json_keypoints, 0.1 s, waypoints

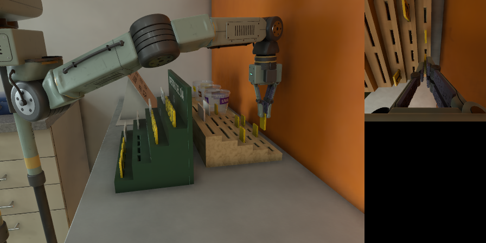R 867 12 126, 2 0 -100, 100 -2 2, 4. Base. Camera 504 -763 359, 13 95 -30, 99 -14 -4
{"arm": {"points": [865.0, 11.9, 246.1, 855.2, 12.5, 125.9, 879.0, 12.0, 126.3]}, "base": [0.0, 0.0, 0.000]}

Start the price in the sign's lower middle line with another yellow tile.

{"arm": {"points": [816.0, -54.1, 284.2, 808.8, -49.8, 164.1, 827.2, -57.6, 164.3]}, "base": [-0.6, 0.6, 0.000]}
